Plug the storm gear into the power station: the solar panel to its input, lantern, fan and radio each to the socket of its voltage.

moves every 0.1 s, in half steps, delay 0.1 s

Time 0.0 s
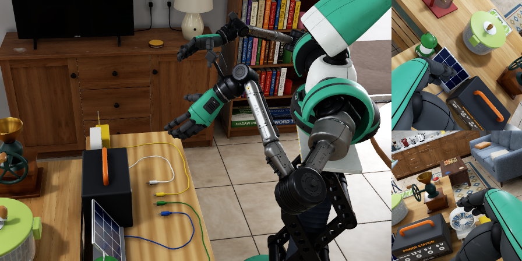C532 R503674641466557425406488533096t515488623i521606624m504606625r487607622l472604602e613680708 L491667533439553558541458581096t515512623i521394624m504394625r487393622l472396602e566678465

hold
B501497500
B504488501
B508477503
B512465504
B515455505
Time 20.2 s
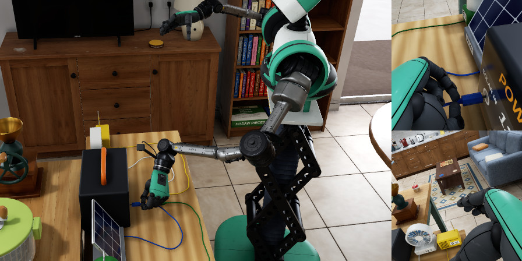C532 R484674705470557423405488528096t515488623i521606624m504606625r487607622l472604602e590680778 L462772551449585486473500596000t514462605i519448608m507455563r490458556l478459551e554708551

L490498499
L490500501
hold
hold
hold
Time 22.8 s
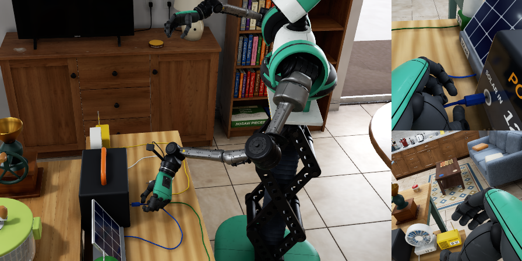C532 R484674705470557423405488528045t515516624i521576625m504576625r488576622l473577609e590680778 L462772551437577485477500597007t518469607i518437608m507456574r490460566l479461560e558708548

Rt500504500i500495500m500495500r500495500l500496500
Rt500504500i500495500m500495500r500495500l500496500
Rt500504500i500495500m500495500r500495500l500496500
Rt500504500i500495500m500495500r500495500l500495500
Rt500504500i500495500m500495500r500495500l500495500
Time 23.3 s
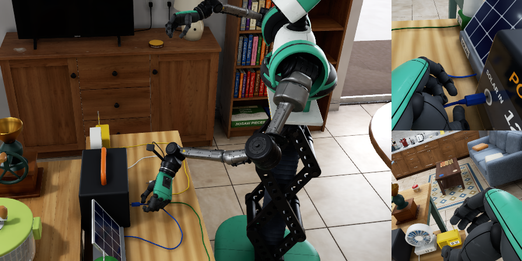C532 R484674705470557423405488528031t515522624i521568626m504568625r488568622l473571609e590680778 L462772551438577485477500597007t518469607i518437608m507456574r490460566l479461560e558708548

Rt500505500i500494500m500495500r500495500l500495500
Rt500505500i500494500m500495500r500495500l500495500
Rt500505500i500494500m500495500r500495500l500494500
Rt500505500i500494500m500495500r500495500l500494500
Rt500505500i500494500m500495500r500495500l500494500
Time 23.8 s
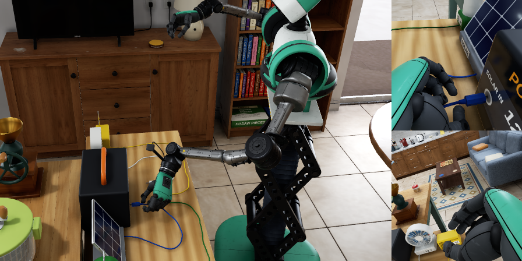C532 R484674705470557423405488528014t515530624i521558626m504560625r488559622l473562610e590680778 L462772551438577485477500597007t518469607i518437608m507456574r490460566l479461560e558708548

Rt500505500i500494500m500495500r500495500l500494500
Rt499505500i500495500m500495500r500495500l500494500
Rt499505500m500495500r500495500
Rt500505500 L500498502
Rt500505500 L498498504 B500500502
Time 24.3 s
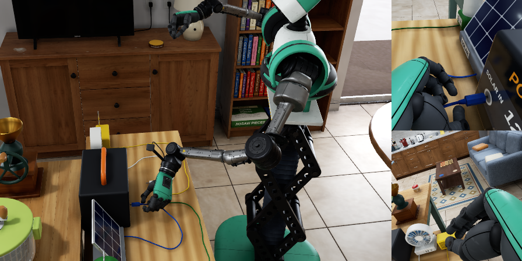C532 R484674705470557423405488528001t515536625i521552626m504553626r488552622l472554610e590680778 L462772551438577485477500597007t518469607i518437608m507456574r490460566l479461560e558708548

Rt500505500 L493500507500502500500 B500500504
Rt501509497i500495498m500497499 L493500511 B500500506
Rt502519492i499489495m500495497 L490500515500504500500 B500500507
Rt502518492m500495497 L488500517500504500500e489498507 B501500509
Rt502515494i499490496 L485500518500504500500 B501500511
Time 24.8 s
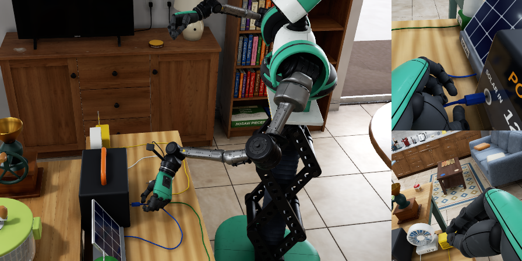C532 R483674703472557423404488527000t515543624i521551626m504549625r488551622l473553610e588680778 L462772551438577485477500597007t518469607i518437608m507456574r490460566l479461560e558709549

Rt501504498i500495498m500499500 L483498522500504500500 B501499512
Rt501500499i500497499m500500501 L482500526500506500500 B500499514
Ri500498499 L481500529500508500500 B500500515
Rm500500499 L481498531500508500500 B501500517
Rm500500499 L478498533500508500500 B501500518
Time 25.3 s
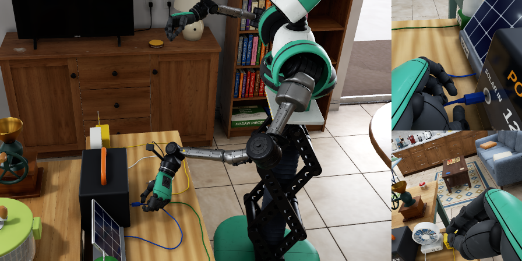C532 R481674699475557422403488522000t515541623i521551626m504549625r488551622l473553610e582680778 L462772551438577485477500597007t518469607i518437608m507456574r490460566l479461560e559710551

L475500536500508500500 B501500520
L472500537500508500500 B501500521
L473498539500508502500 B501500522
L471500542500508502500 B501500522
L470500544500510500500 B501500523
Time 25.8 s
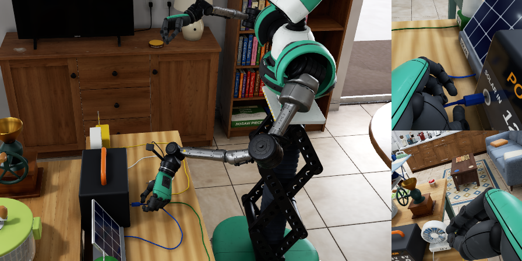C532 R477674689481557420402488514000t515542623i522551625m504550625r488551622l473553610e570680776 L462772551437576485477500597007t518469607i518437608m507456574r490460566l479461560e562712554

Rt500502500 L469498543500510500500e473500522 B501499524
Ri499497499 L468498545500510500500 B501500525
L469500545500510500500 B501500525
L468500546500510500500 B501500526
L467500546500510500500 B501499526
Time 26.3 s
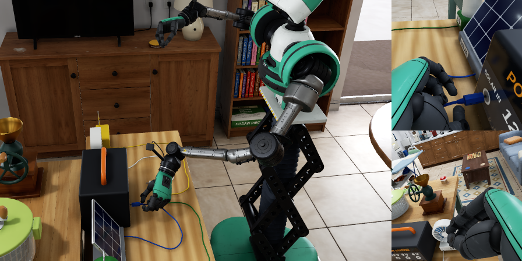C532 R474674680488557419401488507000t514541624i521551625m504550625r488551622l473553610e561680774 L462772551437577485477500597007t518469607i518437608m507456574r490460566l479461560e563712557

Rt501503499 L467498548500510500500 B501500526
L468498548500510500500 B501500525
L467498547500510500500 B501500525
L469500545500512500500e475496522 B501500525
L468500545500510500500 B501500525
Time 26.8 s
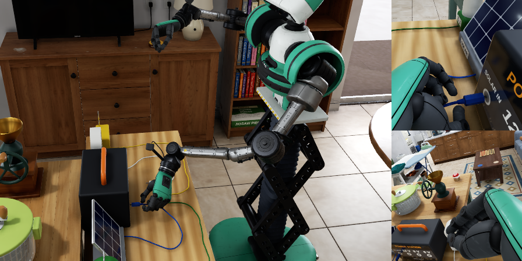C532 R471674669495557418401488497000t514542624i521551625m504550625r488551622l473553610e549680771 L462771551438577485477500597007t518469607i518437608m507456574r490460566l479461560e564713562

L470498543500510500500 B501500525
L471500544502510501500 B501499524
Ri500497499 L471500541500510500500 B501499523
L472498539500508500500 B501500521
L474498538500508500500 B501500521
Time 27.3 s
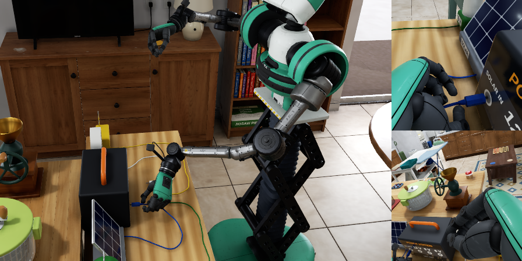C532 R470674658503557418401488489000t514542624i521551625m504550625r488551622l473553610e539680766 L462772551437577485477500597007t518469607i518437608m507456574r490460566l479461560e566712566

L475500534500508500500 B500500520
L478500531500508500500 B500500519
L480498532500506500500 B501500517
L481498529500506500500 B501500515
L481500525500506500500 B501500514
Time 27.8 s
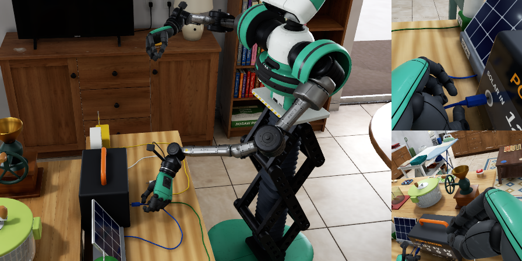C532 R470674648509557418402488481000t515542624i521551626m504550625r488551622l473553610e529680762 L463771551438577485477500597007t518469607i518437608m507456574r490460566l479461560e567712570

L483500522500506500500 B500500512
L487500518e487492508 B500500511
L490498517500504500500 B500500509
L492498514 B501500508
L493500510 B500499506
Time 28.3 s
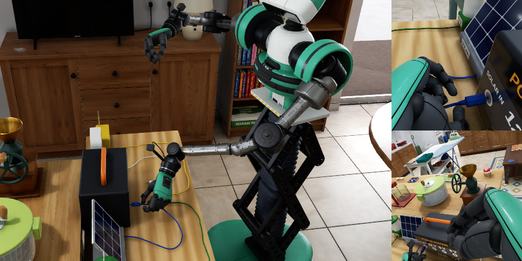C532 R469674644512557419403488478000t515542624i521551626m504550625r488551622l473553610e526680759 L463772551438577485477500597007t518469607i518437608m507456574r490460566l479461560e567711571

L494500505500502500500 B500500504
L496500505
L500498503
hold
hold
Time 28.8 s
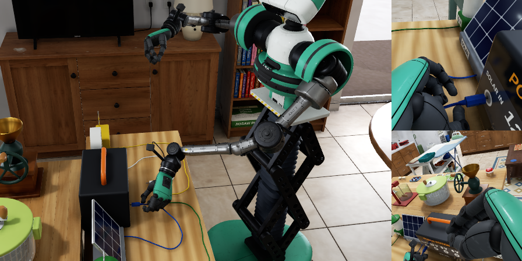C532 R469674642513557419404488476000t515542624i521551626m504550625r488551622l473553610e524680758 L462772551438577485477500597007t518469607i518437608m507456574r490460566l479461560e567710572

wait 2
R500502500 L500498500
R500508500e500504503 Le502508494
R500514500e500508503 Le503516490
R500522500e499516502 Le505524486
R500524500e499522502 Le505526484
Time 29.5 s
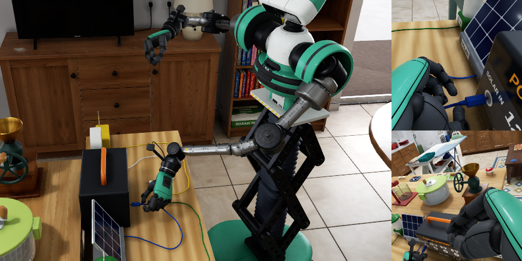C532 R469676642513557419404488477000t515542624i521551626m504550625r488551622l473553610e524681759 L462772551438577485477500597007t518469607i518437608m507456574r490460566l479461560e567713570

R500530500e499528502 L500496500e504530481
R501534498e499532502 Le506534479
R501538498e497538500 Le504538478
R500540500e497544500 Le503540480
R500544500e498548499 Le501540478
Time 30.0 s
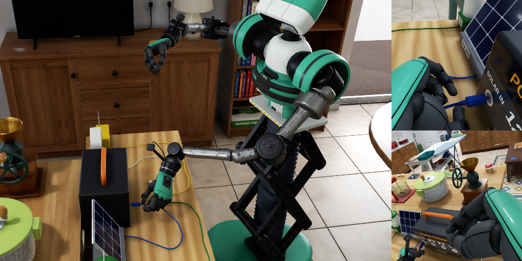C532 R469686642513557419404488477000t515542624i521551626m504550625r488551622l473553610e524690759 L463771551438577485477500597007t518469607i518437608m507456574r490460566l479461560e568722565

R500544500e498550499 Le500540480
R500542500e497554498 Le500540480
R500542500e497556498 Le499540482
R500540500e496556495 L500498500e496538482
R502538501e496554495 Le498536483
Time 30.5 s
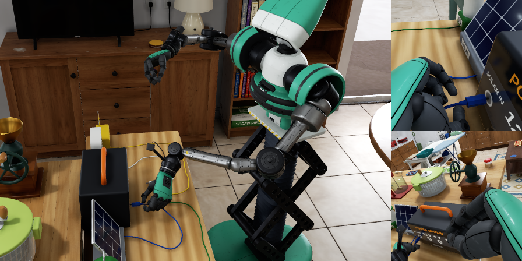C532 R469696642513557419404488476000t515542624i521551626m504550625r488551622l473553610e523701759 L462771551438577485477500597007t518469607i518437608m507456574r490460566l479461560e568731561

R502534501e496550495 Le496532485
R502530501e496544495 Le496528489
R500524500e496536495 L500500500e496522492
R501520498e498530496 L500502500e498518493
R503512500e498522496 Le498512496
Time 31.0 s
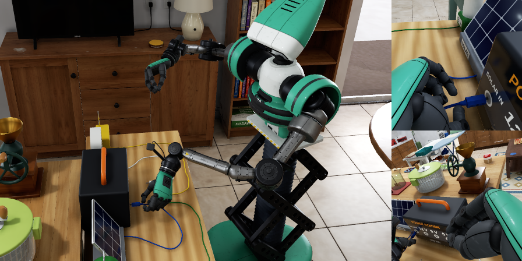C532 R469705642513557419404488476000t515542624i521551626m504550625r488551622l473553610e523715757 L462771551438577485477500597007t518469607i518437608m507456574r490460566l479461560e567739557

R502506501e500516497 L500502500
hold
hold
hold
R490506493500506497500
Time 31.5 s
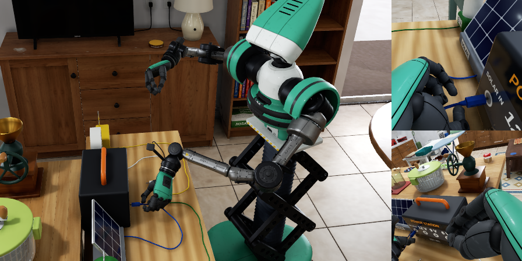C532 R469706642513557419404488476000t515542624i521551626m504550625r488551622l473553610e522717757 L462771551438577485477500597007t518469607i518437608m507456574r490460566l479461560e567740557

R479512482498510496500e482472497
R466516472499516494500e467490480
R460520467500518493500e457528458
R455522456501520488500e448554436
R448528439506518485500e434560408
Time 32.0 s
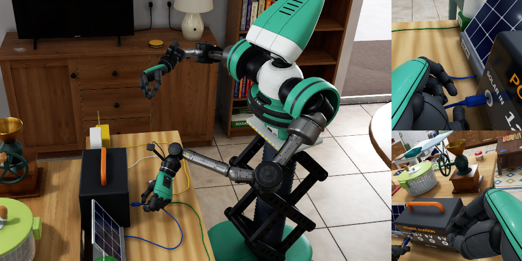C532 R463709637507556418401492486000t515542624i521551626m504550625r488551622l473553610e517716753 L462771551438577485477500597007t518469607i518437608m507456574r490460566l479461560e567740557

R443530420510514483500e424546388
R446534405519506484500
R453532400525498486500
R463526400532492491500
R470524403535490496500
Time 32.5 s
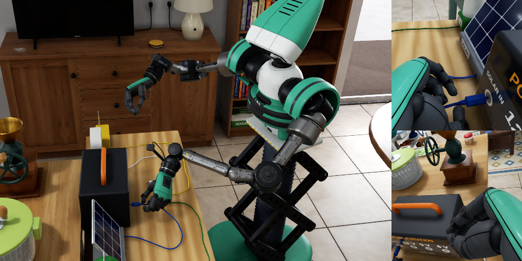C532 R449718615510567427401508494000t515542624i521551626m504550625r488551622l473553610e496725718 L462772551438577485477500597007t518469607i518437608m507456574r490460566l479461560e567740557

R477522410536488502500
R483524420538488506500
R484526428537490510500
R488528433535490514500
R488530439534492515500 L499502502
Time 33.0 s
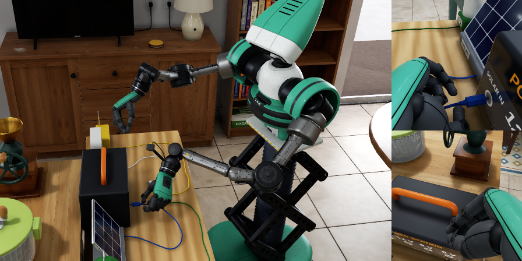C532 R443725594513588454401507486000t515542624i521551626m504550625r488551622l473553610e489715692 L462772551438577485477500597007t518469607i518437608m507456574r490460566l479461560e567740557

R491530446531494518500 L496504502
R492534457527496518500 L495506504
R494540468520498513500 L495506504t500497500i500503500
R496550482511498506500 Lt500495500i501505500
R499554492e508526493
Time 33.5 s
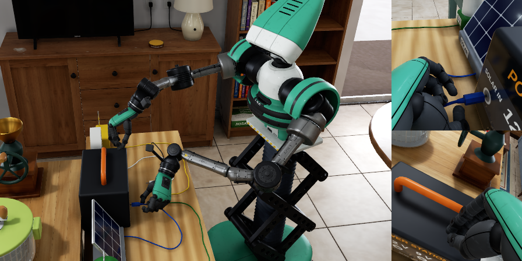C532 R441733584503597475402498483000t515542624i521551626m504550625r488551622l473553610e490711679 L461773551438577485477500597006t518468607i518438608m507456574r490460566l479461560e566741558

R500548500e508530503 Li501505500
R502538501 Li500505500
R500528500 Lt500499500i500505500
R502530501500500500500 Lt500504500i500505500
R503532502 Lt500502500i500501500
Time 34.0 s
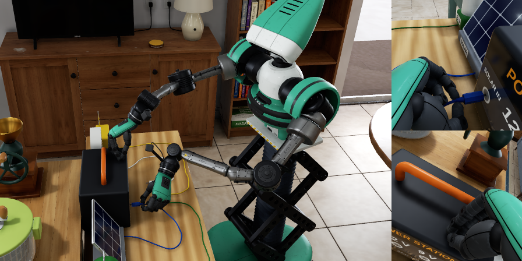C532 R440742583501597476402497482000t515542624i521551626m504549624r488549621l473553610e492715678 L461773551438577485477500597000t517464607i519445608m507456574r490460566l479461560e566740558

Lt501495497i501505497m500500499r500500499l500500499
Lt501491496i501506496m500500497r500500497l501500497
R504530501501502496500
Li501506497m500500497r500500497l501500497
Lt501493497m500500497r500500497l501500497
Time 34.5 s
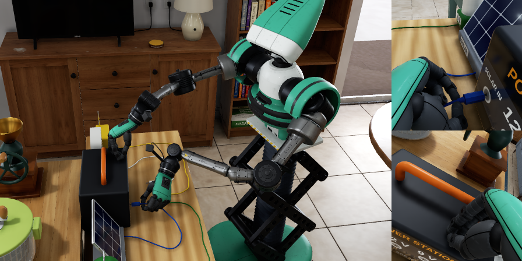C532 R440742583500597476402495482000t515541624i521551625m504549624r488549620l473553610e492715678 L461773551438577485477500597000t518463606i519448607m507456571r490460564l479461558e566740558

Lm500500497r500500497
Lt501492496i502507496m500500497r500500497l500500498
Lm500500497r500500497l500500498
L497500498i501507496m500500497l500500498
L492498497m500500497r500499498l500499498
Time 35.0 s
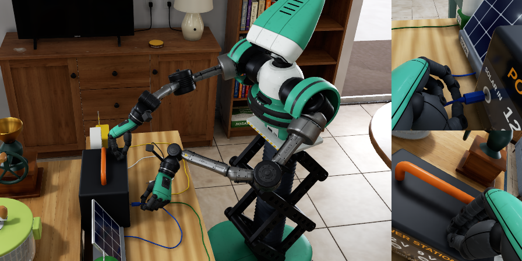C532 R440742583500597477402495482000t515541624i521551625m504549624r488549620l473553610e492715678 L462773551438577485477500597000t518463606i523448608m507456566r490460559l479461553e566740558

L490498497t500492496i498507496
L486498499t501490495i499509495m500499498r499499499l500499499
L482498501t501489494i500510494r499499499l500499499
L480500500t501487494i501512493
L481502498t502486493i503513493r500499499l500499499
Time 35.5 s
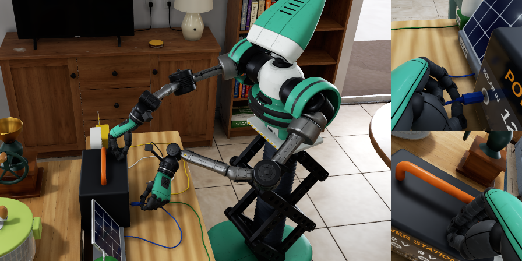C532 R441742583500597477402495482000t515542624i521551625m504550624r488550620l473553610e492716678 L461772551438577485477500597000t517462605i519448606m507455563r490459557l479459551e565740559

L483500500i503514492r500499499
hold
Lr500499499l500499500
hold
L484502498
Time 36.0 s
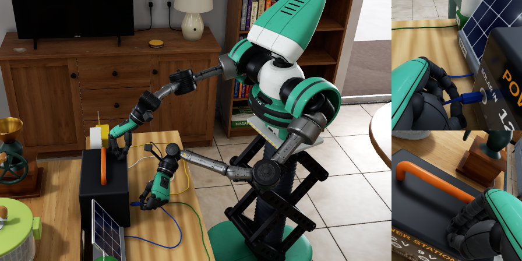C532 R441742583499597477402495482000t515542624i521551625m504550624r488550621l473553610e492716678 L460772551437577485477500597000t517462604i519448606m507455563r490457556l478458551e565740559

L484504498
L482506497
L480506497
L478504499
L476500499
L476500499
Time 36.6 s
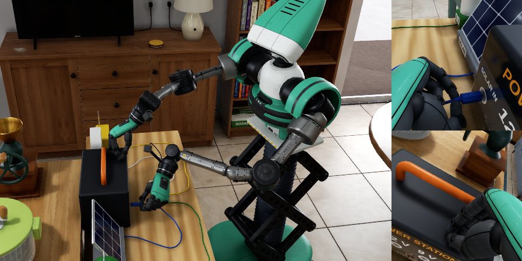C532 R441742583499597477402495482000t515542624i521551625m504550624r488550621l473553610e492716678 L460773551437576485477500597000t517462604i519448606m507455563r490457556l478458551e565740560

Li503513493
L483500500
hold
hold
R500514500 L493500500
R499496502 L500502500
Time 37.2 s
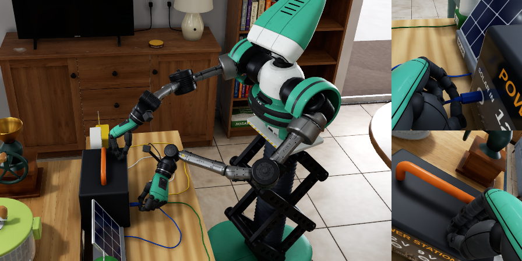C532 R441742583500597477402495482000t515542624i521551625m504550624r488550621l473553610e492716678 L459773551437576485477500597000t517462604i519448606m507455563r490457556l478458551e564740560

R497480508498498493500 L502502501t502491496i502507496m500500502r500501502l500501501
R492466517495492494500 L502502501t501501500i500496500m500500504r500502506l501502505
R488470529493484490500 Lt500508503i498489501m499501510l501503506
R484482538492478487500 L502498501t499509504i495488502l501502506
R480492543494476485500 L512490501t499508502i497491501m500501507r500500502l500501504
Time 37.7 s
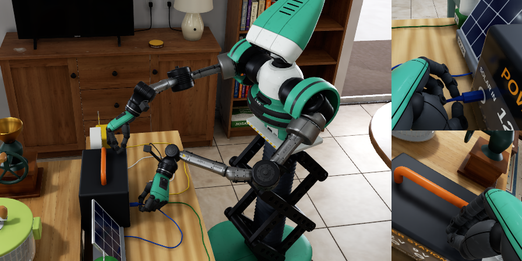C532 R439736587508596474403501474000t515542624i521551625m504550625r488551622l473553610e490714681 L459773551437577485477500597003t518466606i520441607m506456570r490459561l479461556e565740559

R480492540492476487500 L520482503t500502499i498498500m500500504r500500502l500500502
R480494533491476486500 L533470510t500501499i499499500r500500502l500500502
R481496526491476486500 L542464524501500498500t500500499r500500502e520500480
R479502512492476487500 L547476548502500494500m500500499r500500502e513502490
R477506500494476488500 L546494569503500490500m500500499r500500502
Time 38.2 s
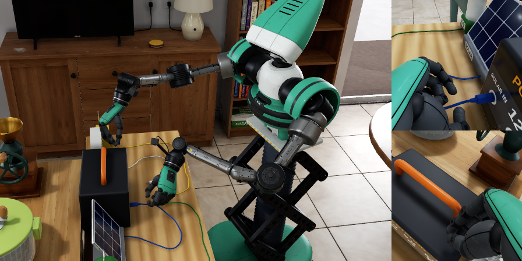C532 R435735595526592471412510454000t515542624i521551625m504550625r488551622l473553610e489714689 L467767554438577486477500597010t517471606i517435608m506457575r490459564l478461560e569741556

R476510492494478488500 L545506584502502487500
R479512492494482488500 L544510588504502485500
R488516493495488494500 L543512590504502485500
R494524498 L542514587504502485500e487514530
R499528502500498500500 L536526569501500488500
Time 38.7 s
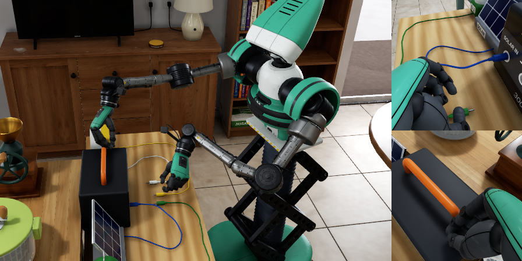C532 R430739594538588472422515440000t515542624i521551625m504550625r488551622l473553610e490710680 L480769578448585489479500598010t517471606i517435608m506457574r490459566l478461560e568745562

R500528500 L527538548500500493500
R501520498 L516542525501500496500
L510534510
R503516502 L503520502
hold
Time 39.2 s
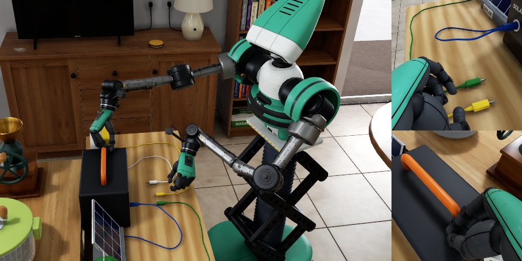C532 R430741594538588472422514439000t515541624i521551625m504550625r488548620l473553610e490711680 L484777584451587489479500598010t517471606i517435608m506457574r490459566l478461560e569749565

hold
hold
L493508500t500501500
L483518500
L471528498500502500500
R503516502 L465534496
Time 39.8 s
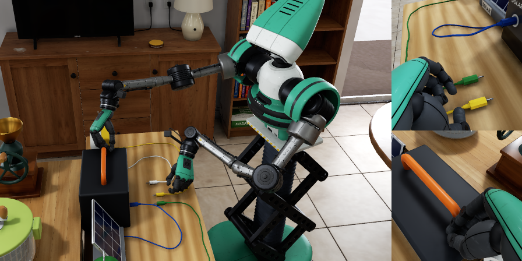C532 R430741594538588472422514439000t515541624i521551625m504550625r488548620l473553610e490711680 L482780584451587489479500598011t517471606i517435608m506457574r490459566l478461560e569749566

L471534496
L481530498
L488526499e495498504
L493522500t500497500i500503500
L494512498t500495500i501505500
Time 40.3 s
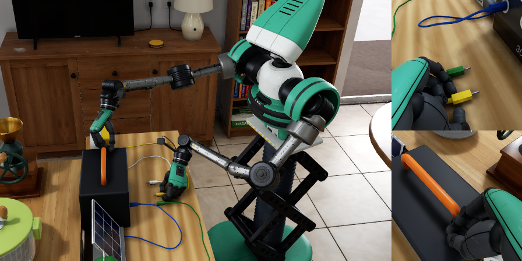C532 R430741594538588472422514439000t515541624i521551625m504550625r488548620l473553610e490711680 L476787583451586489479500598010t517471606i517435608m506457574r490459566l478461560e567749569

L496510499
Rt500502499 L494510501i501505500
L496510499i500505501
Lt499501501i499500500
L498506499t500499499i500504498m500500499r500500499l501500499
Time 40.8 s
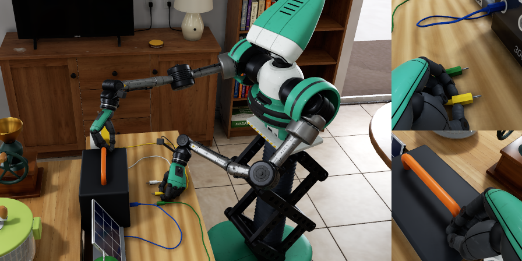C532 R430740594538588472422514439000t514541623i521551625m504550625r488549620l473553610e490711680 L476787583450586489479500598003t518467606i518441608m506457574r490459566l478461560e566749570

Lt501493497i502508496m500500497r500500497l501500497
Lt501490496i502511495
Lm500500497r500500497l501500497
Lm500500497r500500497l501500497
Lm500500497
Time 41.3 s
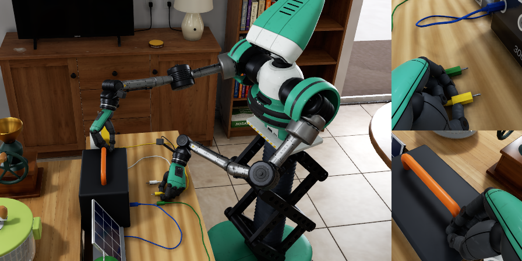C532 R430741594538588472422514439000t514541623i521551625m504550625r488548620l473553610e490711680 L476788583451586490480500598002t518466605i519442607m506457570r490460562l479461556e566749570

L500504500m500500497r500500497l500500498
L500498500m500500497l500500498
L497486500m500500497r500499497l500500498
Rt501503500 L493468500t500492496i501508496m500500497l500499498
L486448499t500496498i501505498r500499498
